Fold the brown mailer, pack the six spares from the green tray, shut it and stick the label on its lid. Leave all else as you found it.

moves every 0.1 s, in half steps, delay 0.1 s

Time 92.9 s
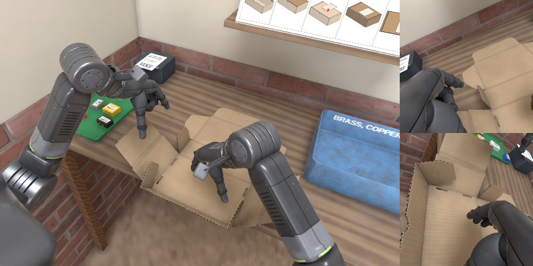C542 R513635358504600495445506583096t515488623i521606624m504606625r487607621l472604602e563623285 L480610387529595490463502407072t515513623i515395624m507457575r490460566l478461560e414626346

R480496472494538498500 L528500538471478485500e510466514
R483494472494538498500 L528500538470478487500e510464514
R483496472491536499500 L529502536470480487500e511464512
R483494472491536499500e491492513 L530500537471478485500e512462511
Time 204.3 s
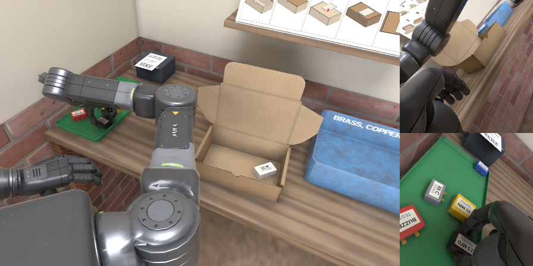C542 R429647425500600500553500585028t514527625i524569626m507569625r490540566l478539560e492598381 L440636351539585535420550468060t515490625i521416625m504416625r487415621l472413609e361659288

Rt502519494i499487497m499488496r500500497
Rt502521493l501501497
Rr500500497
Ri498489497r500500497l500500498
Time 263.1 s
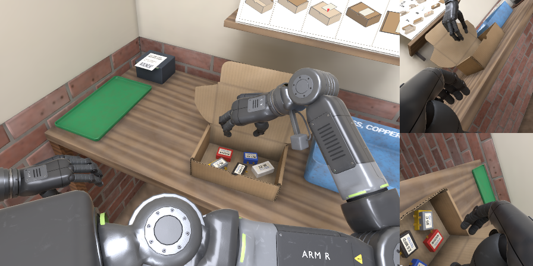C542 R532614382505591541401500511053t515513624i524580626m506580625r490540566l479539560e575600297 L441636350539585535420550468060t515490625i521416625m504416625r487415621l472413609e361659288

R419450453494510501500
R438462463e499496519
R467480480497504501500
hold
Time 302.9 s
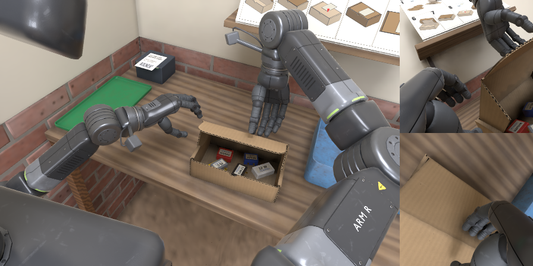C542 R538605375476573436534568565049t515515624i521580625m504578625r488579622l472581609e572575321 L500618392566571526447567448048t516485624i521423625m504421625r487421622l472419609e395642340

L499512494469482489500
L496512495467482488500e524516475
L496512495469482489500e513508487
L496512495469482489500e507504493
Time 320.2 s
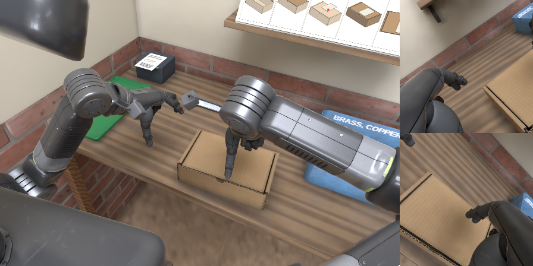C542 R527614361497599490529511595096t515490623i524605624m506605625r490540566l479539560e587575300 L484614386528595513446527420096t516511623i524396625m506395625r490460566l479461560e407635349

R521500512504462501500t500512500i500488500m500488500 L470502576518492498500t499488500i500512500m500512500
R521498512504462501500t500510500i500489500m500488500 L470502576518492498500t500490500i500512500m500512500
R520498513503460502500t500512500i500489500m500488500 L469500578518490498500t500488500i500511500m500512500
R519500511502460501500t500516500i500488500m500488500 L470500576517490500500t500485500i500512500m500512500
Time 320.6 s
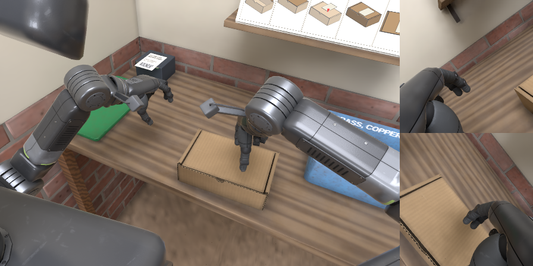C542 R532615364499600492502508600068t515507624i524590625m506590625r490540566l479539560e590577292 L478615404528592526451537421067t515493624i524413625m506409625r490460566l479461560e400633350

R521500512502462501500i500489500m500488500 L470502576517490500500i500512500m500512500
R521498512504462501500t500510500i500488500m500488500 L469502578518490498500t500491500i500512500m500512500
R519498511503462502500t500503500i500488500m500488500 L470502576518490498500t500493500i500506500m500512500
R519500511503460502500t500502500i500494500m500495500 L469502578518490498500t500497500i500506500m500505500
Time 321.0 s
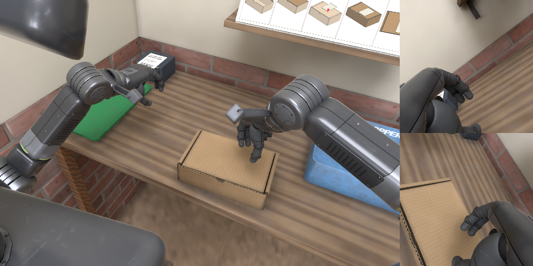C542 R536615367500600493475507596038t515523625i524576626m506575625r490540566l479539560e592578287 L472615420526588539457547423037t515478625i524428626m506425625r490460566l479461560e396632351

R520500513503460502500t500503500i500494500m500495500 L470502576518492498500t500497500m500505500
R521500512504460501500t501507498i500496499m500497499r500500499l500500499 L469502578518490498500t501494498i499505499m500503499r500500499l500500499
R519498511503462499500t500501500i500498500m500498500l501500500 L470500576517490500500t500498500i500501500m500502500
R519498511503462499500t500505499i500497499m500497499l500500499 L470500576517490500500m500501500
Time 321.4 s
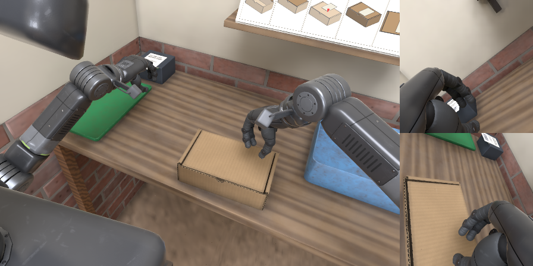C542 R541615370500600495448504586025t515527624i524567625m506567625r490541566l479539560e592580286 L466616437524583551462556426025t515473624i524434625m506433625r490460566l479461560e395631351

R520500513503460502500t501512497i499493498m500494498r500500497l500500498 L470502576520490499500
R519500511503460502500t500499500i500501500m500500501r500500501l500500501 L471504575518490498500t500501500r500500501
R519500511502460501500i500503501m500502501r500500501l500500501e493500522 L470502576518490498500
R521498512503462499500t499492502 L470500576517492500500
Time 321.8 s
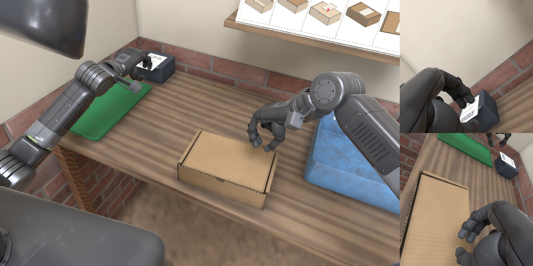C542 R545616373500600497427502568012t516535622i523562624m506563624r490540564l478539558e591582288 L461617454520576562468565431024t515472625i524434626m506433625r490460566l479461559e396629354

R520498513503462499500 L470502576517492500500
R521500512504462501500 L472500578520490499500
R518500509503464502500 L474502571518490498500
R511498505502476501500 L483502544
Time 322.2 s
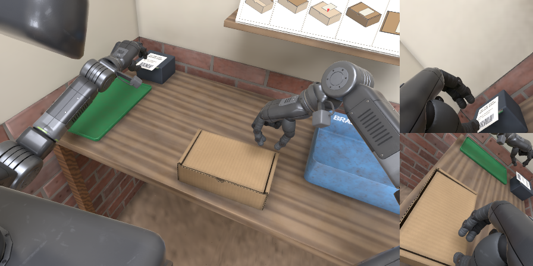C542 R550616376500600499411500545024t515527624i523566625m506566625r490540566l478539560e589582294 L455617471517567572472573438024t515473624i524434626m506434625r490460566l479461559e401625357

L493498514
hold
hold
hold
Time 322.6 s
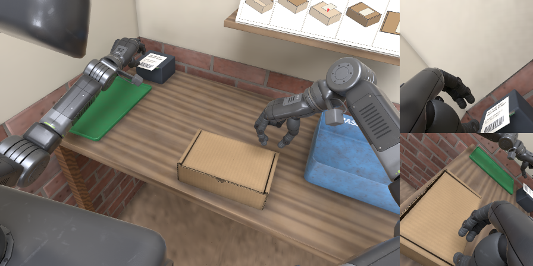C542 R551616377499600500407499536024t515527624i523566625m506566625r490540566l478539560e588582296 L453617477515564576474576441024t515473624i524434626m506434625r490460566l479461559e403623359

hold
hold
R500498500
hold
R498498499
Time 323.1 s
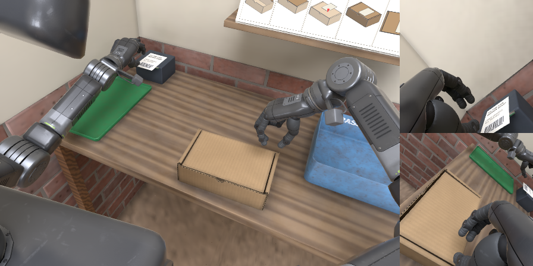C542 R552616377500600500407500536024t515527624i523566625m506566625r490540566l478539560e588582297 L453617477515564576474576441024t515473624i524434626m506434625r490460566l479461559e404624359

L498498499502500501500
hold
hold
L499522509
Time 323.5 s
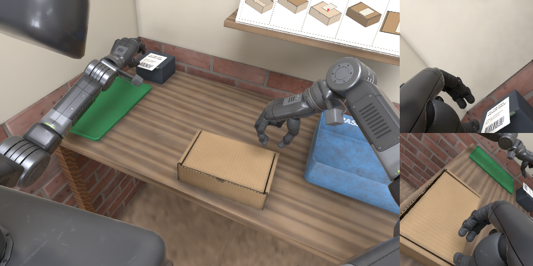C542 R552616377500600500407500536024t515527624i523566625m506566625r490540566l478539560e588582297 L453617477515563576473577441024t515473624i524434626m506434625r490460566l479461559e404624359

L501548520
L504554527
L504544527
L503530521
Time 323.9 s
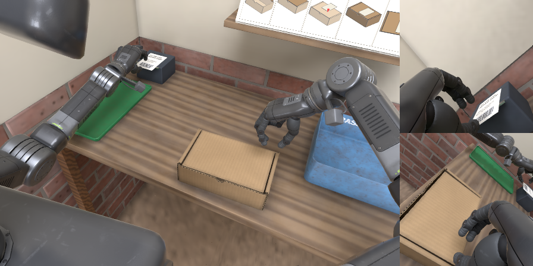C542 R552616377500600500407500536024t515527624i523566625m506566625r490540566l478539560e588583297 L453626482515563576473577441024t515473624i524434626m506434625r490460566l479461559e407623359

L501522520
L501516520
L501514520
L501508510
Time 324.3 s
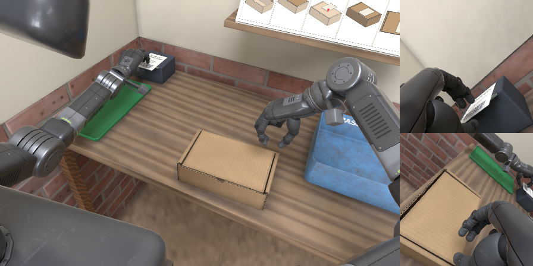C542 R552616377500600500407500536024t515527624i523566625m506566625r490540566l478539560e588582297 L454631487515563576473577441024t515473624i524434626m506434625r490460566l479461559e413618362

L499500502
hold
Lt500497500i500504500m500503500
Lt500495500i500506500m500505500
Li500506500
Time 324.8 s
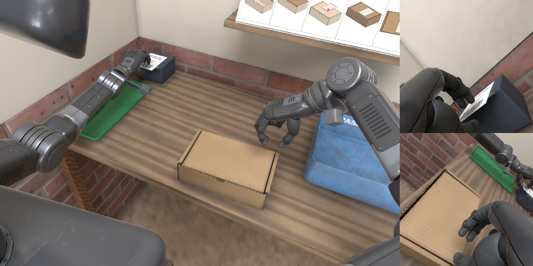C542 R552616377500600500407500536024t515527624i523566625m506566625r490540566l478539560e588582297 L454632488515563576473577441023t515472624i524434626m506434625r490460566l479461559e415616363

Lt500496500i500506500m500505500
Lt500496500i500506500m500505500
Lt500496500i500506500m500505500
Lt500496500i500505500m500505500
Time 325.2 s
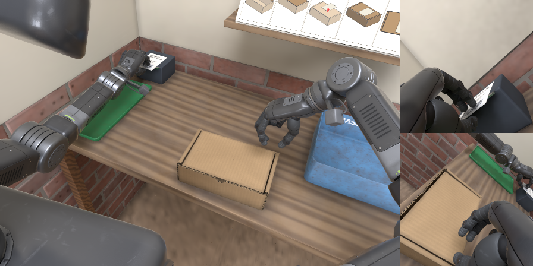C542 R552616377500600500407500536024t515527624i523566625m506566625r490540566l478539560e588582297 L454632488515563576473577441011t515467624i524442626m506441625r490460566l479461559e415616363

Lt500496500i500501499m500505500
Lt500494500m500505500
Lt500497499i499505498m500500499
L498500499t500493497i499507498m500502498r500500499
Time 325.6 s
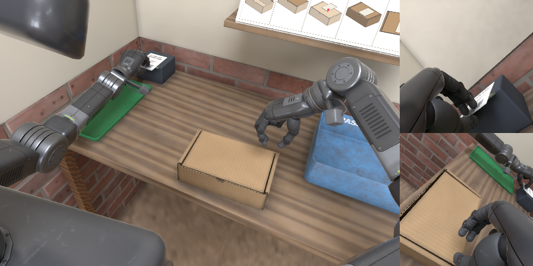C542 R552616377500600500407500536024t515527624i523566625m506566625r490540566l478539560e588582297 L454632487515563576474577441006t515466625i524444626m506445626r490460566l479461559e415616363

Lt501491497i499507499m500503498r500500497l500499498
Ll501500497
Lr500500497l501500497
Li498506498m500503499r500500497l500500498
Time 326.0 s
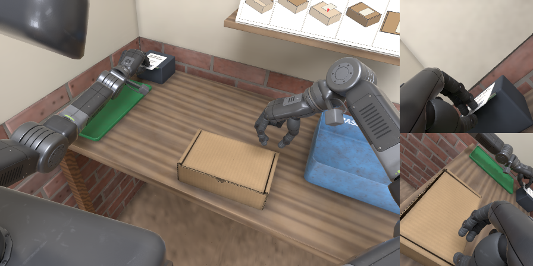C542 R552616377500600500407500536024t515527624i523566625m506566625r490540566l478539560e588582297 L454631487515563576474577442003t515464624i525446626m506446625r490460564l479461558e415616363

Lt501491497i498507497m500503498r500500497l500500498
Lt501490497m500504498r500500497l500500498
Lt501489496i498508497r500500497l501499498
L497496498
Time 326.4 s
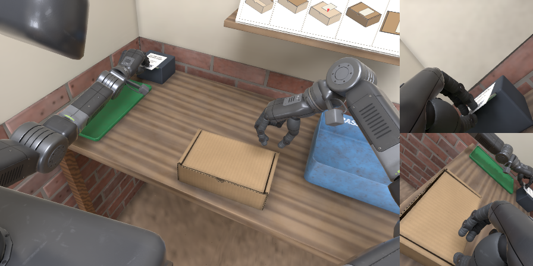C542 R552616377500600500407500536024t515527624i523566625m506566625r490540566l478539560e588583297 L454631488515563576474577442002t515463624i524446626m506446625r490460561l479461555e415616363

L496486495r500499498l500499498
L494474491t501492498m499504498r500499498
L493458486
L492442480t501494498r499499498l500499499
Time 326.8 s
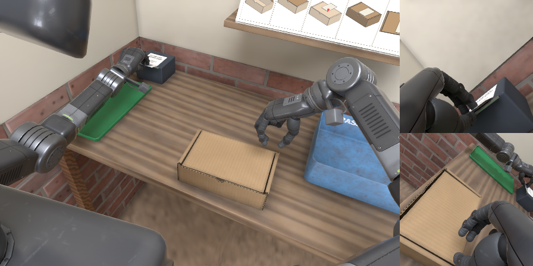C542 R552617377500600500407500536024t515527624i523566625m506566625r490540566l478539560e588583297 L454629487515563576474577441000t515460623i524448626m506448624r490459558l479460552e413616363

L491434482t501498499i499504499m500502499
L490432479i499503499r500499499
L486430474r500498500
L482434462e453504498
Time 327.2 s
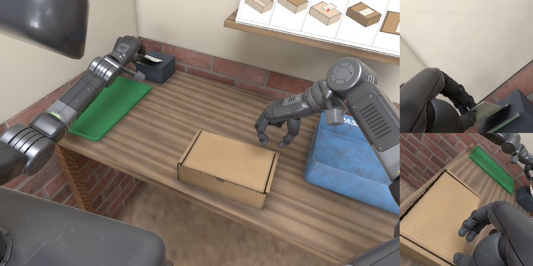C542 R552616377500600500407500536024t515527624i523566625m506566625r490540566l478539560e588582297 L453616484515563576474577441000t515461623i523450625m506448624r490458556l478459551e406618363

L477434448e448508491
L479450452t501495499i499503499e458508491
L488470475t501494499i499504499m500503499r500500499
Lt501493498i499505498m500504498
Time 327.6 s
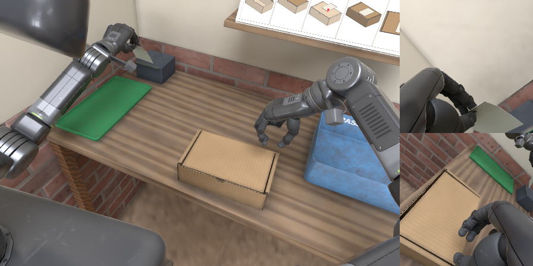C542 R551616377500600500407500536024t515527624i523566625m506566625r490540566l478539560e588582297 L449604475515563576474577442000t515461623i523450625m506448624r490457557l478459551e396619361

Lt501496499i499504499m500502499
L498498499t501495499m499503499
L501498491
R499496497 L524496461
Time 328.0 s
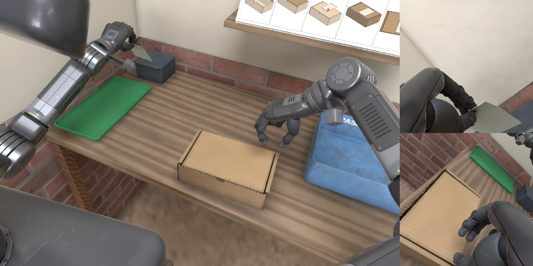C542 R552616377500600500407500536024t515527624i523566625m506566625r490540566l478539560e588583297 L449603474515563576473576441000t515461624i523450626m506448624r490457556l478459551e396619361

R502496497 L549496427500498500500t501494498i499505498m500504498
L564496408
R505496496 L566496405t501492498i499506498
L565494406t501491497m500505498
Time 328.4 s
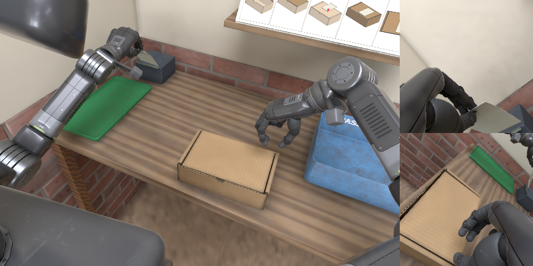C542 R552616377500600500407500536024t515527624i523566625m506566625r490540566l478539560e588582296 L457603462514563576474577441000t515461624i523450625m506448624r490457556l478459551e400627356

R502496497 L564496408500498500500t501490497e528528476
R502496497 L565496406e517518485
R502496497 L564496408e512508493
R502496497 L565496406e513500499
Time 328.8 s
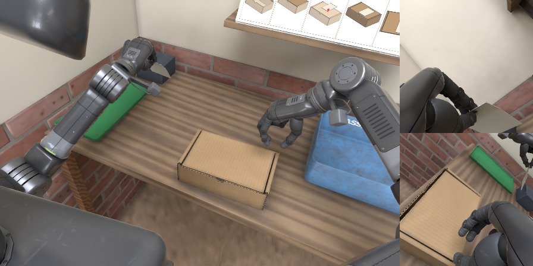C542 R553616376500600500407500536024t515527624i523566625m506566625r490540566l478539560e588582296 L470602443513563576474577441000t515461624i524451625m506449625r490457556l478459551e405633351

R502496497 L565496406498498499500e511488509
R502498497 L565496406e511478519
R502498497 L565496406e525482517
R502496497 L565496406500500500500e548496501
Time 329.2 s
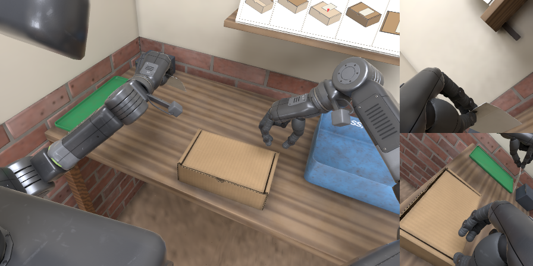C542 R554616376500600500407500536024t515527624i523566625m506566625r490540566l478539560e588582296 L484602424513563576475577441000t515461624i524451625m507449625r490457556l478459551e407632352

R502496497 L564496408e565508486
R502496497 L564496408500498500500e571510478
R502496497 L564496408t501491497
L565496406t501493498i499503499m499504498e571494485
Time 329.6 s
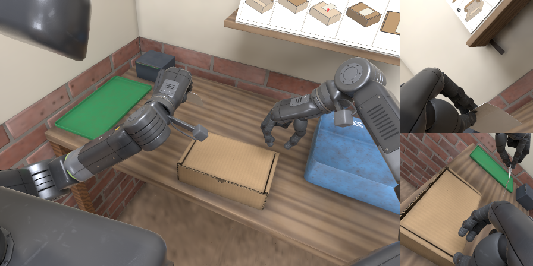C542 R555616375500600500407500536024t515527624i523566625m506566625r490540566l478539560e588582295 L498602405513563577476577441000t515461624i524451625m507449625r490457556l478459551e419633350

R501496498 L563498410e563472506
R501496498 L565500418t501492498i499504499e559450523
R501496498 L566502426t501491497e561440524
L567508439t501490497i499505498m500505498e565442515
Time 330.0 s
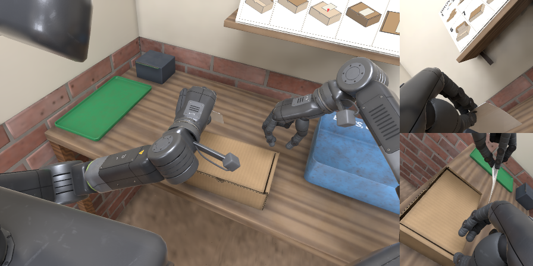C542 R556615375500600500407500536024t515527624i523566625m506566625r490540566l478539560e588582295 L512602386512563577476577441000t515461624i523451625m506449625r490457556l478459551e432628350

R499498497 L568514449e564448505
L563518463i498506498m500505497e558450500
L554520474e548454501
L536524483498500499500e533466501
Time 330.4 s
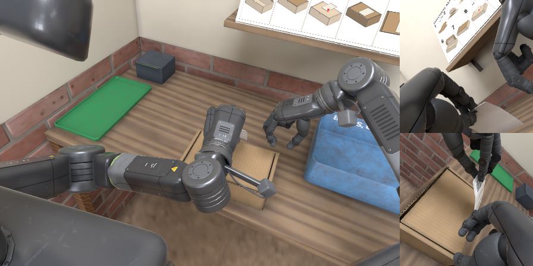C542 R556615375500600500407500536024t515527624i523566625m506566625r490540566l478539560e589582295 L526605376512563577476577441000t515461624i524451625m506449625r490457556l478459551e444617352

L519528489e519488496
L507528490
L497528486t501493498i499503499m499504499
R494496498 L490526479
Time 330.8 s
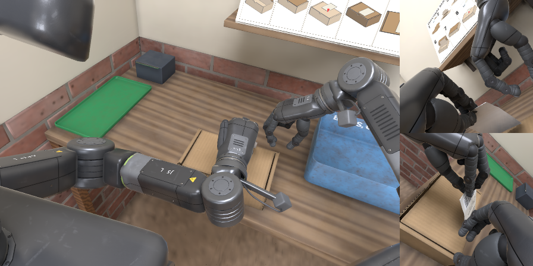C542 R556615375500600500407500536024t515527624i523566625m506566625r490540566l478539560e589582295 L532611373512563577477577440000t515461624i523451625m506449624r490457556l478459551e448614352

R490498501 L486528474m499504498e497526483
R479500505 L486532471e496528481
R469504510 L487534472e495526482
R459506514 L490528479e497524483
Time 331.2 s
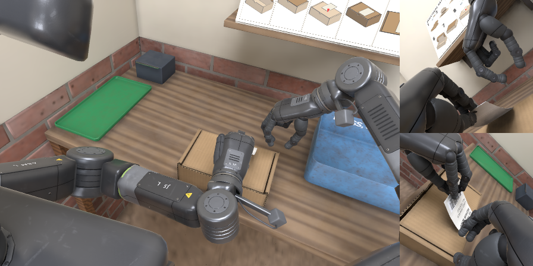C542 R555615376500600500407500536024t515527624i523566625m506566625r490540566l478539560e588582296 L530617368512563576477577440000t515462625i523451625m506450625r490457556l478459551e447619349

R457508514 L493522486e497524483
R458506515 L494516491e497522483
R459506514 L496512492e498520484
R459506514 L494510494e499514487
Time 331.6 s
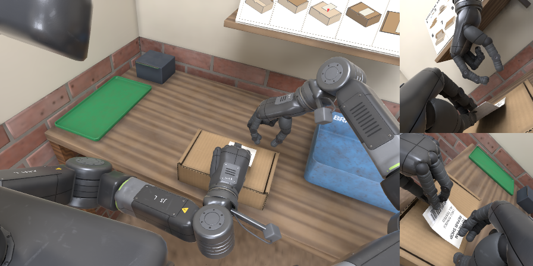C542 R547617379500600500407500536024t515527624i523566625m506566625r490540566l478539560e586583300 L529623365512563576477577440000t515462625i523451625m506450625r490457556l478459551e445623346

R458508513 L496510495
R458506515501502498500 L496512495
R462506513 L496510495
R476502508 L496504495
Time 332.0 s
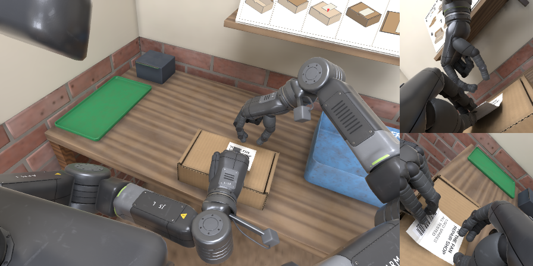C542 R539619382500600500407500536024t515527624i523566625m506566625r490540566l478539560e584584304 L529625364512563576477577440000t515462625i523451625m506450625r490457556l478459551e445626344

L497500498
R497498498
L498498499
hold
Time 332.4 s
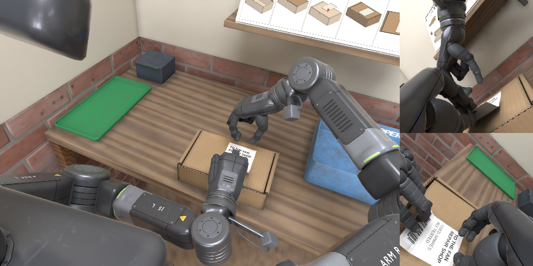C542 R536620383500600500407500537024t515527624i523566625m506566625r490540566l478539560e583584305 L528626364512563576477577440000t515462625i523451625m506450625r490457556l478459551e444626344

hold
hold
L497496498
hold
hold
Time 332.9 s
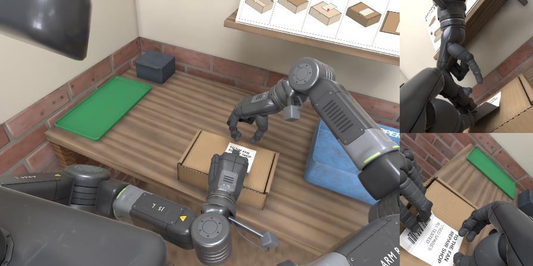C542 R536620383500600500407500537024t515527624i523566625m506566625r490540566l478539560e583585305 L528626364512563576477577440000t515462625i523451625m506450624r490457556l478459551e444626344

hold
R497524498
R497546498
R497550498e501516496
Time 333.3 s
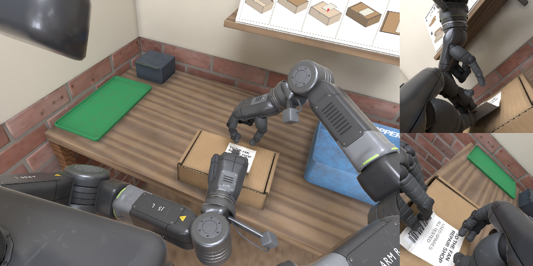C542 R535623383500600500407500537024t515527624i523566625m506566625r490540566l478539560e583585305 L528626364512563576477577440000t515462625i523451625m506450624r490457556l478459551e444626344

R498534499
R498520499500500500500
R497514498
R498508499
